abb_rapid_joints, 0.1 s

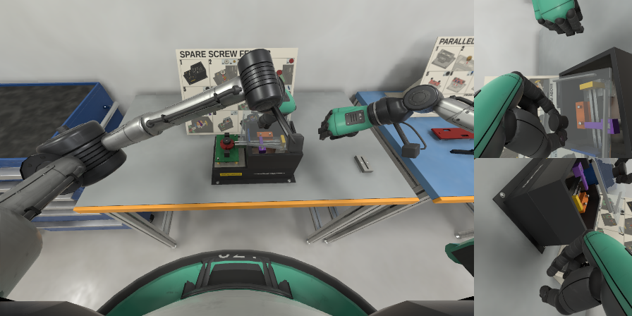R joints 42 78 -50 108 103 -51 -81, 463 -292 1013, 43 -8 -90, 3 100 -7, 6, tips 15 32 124, 15 62 126, 7 44 74, -9 40 66, -22 39 60. L joints 65 16 -68 113 32 -87 15, 437 -82 1099, 38 24 -90, -53 84 0, 8, tips 15 -30 124, 16 -61 125, 7 -45 63, -10 -43 56, -22 -42 51. Torso joints 364. Base. Head 0 52. Camera 87 0 1413, 59 0 -80, 0 -100 0
T_ROB_R: MoveAbsJ [42.0,78.3,-49.6,107.9,103.2,-50.6,-80.7], vmax, fine, tool0;
T_ROB_R: g_MoveTo 5.9;
T_ROB_R: Set_thumb [14.7,32.0,124.4];
T_ROB_R: Set_index [15.5,61.7,125.8];
T_ROB_R: Set_middle [6.5,44.1,73.6];
T_ROB_R: Set_ring [-9.5,40.2,65.5];
T_ROB_R: Set_little [-21.7,39.3,59.5];
T_ROB_L: MoveAbsJ [64.5,15.7,-67.6,112.7,32.4,-87.3,14.5], vmax, fine, tool0;
T_ROB_L: g_MoveTo 8.3;
T_ROB_L: Set_thumb [15.4,-29.7,123.6];
T_ROB_L: Set_index [15.5,-60.5,125.1];
T_ROB_L: Set_middle [6.9,-45.5,62.5];
T_ROB_L: Set_ring [-10.1,-42.6,55.9];
T_ROB_L: Set_little [-22.0,-42.2,50.7];
Set_torso [363.6];
Set_base [0.0,0.0,0.0];
Set_head [-0.1,52.0];

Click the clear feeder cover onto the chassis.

T_ROB_R: MoveAbsJ [42.0,78.3,-49.6,108.0,103.1,-50.6,-80.6], vmax, fine, tool0;
T_ROB_R: g_MoveTo 6.3;
T_ROB_R: Set_thumb [14.7,32.1,124.4];
T_ROB_R: Set_index [15.1,62.1,125.9];
T_ROB_R: Set_middle [6.5,44.0,72.9];
T_ROB_R: Set_ring [-9.5,40.0,64.8];
T_ROB_R: Set_little [-21.7,39.5,59.5];
T_ROB_L: MoveAbsJ [64.7,9.1,-70.3,106.5,26.8,-90.7,21.0], vmax, fine, tool0;
T_ROB_L: g_MoveTo 0.0;
T_ROB_L: Set_thumb [15.7,-39.4,120.8];
T_ROB_L: Set_index [17.0,-51.3,122.7];
T_ROB_L: Set_middle [6.9,-45.5,62.4];
T_ROB_L: Set_ring [-10.2,-42.8,55.8];
T_ROB_L: Set_little [-21.7,-42.2,50.5];
Set_base [0.0,0.1,0.0];
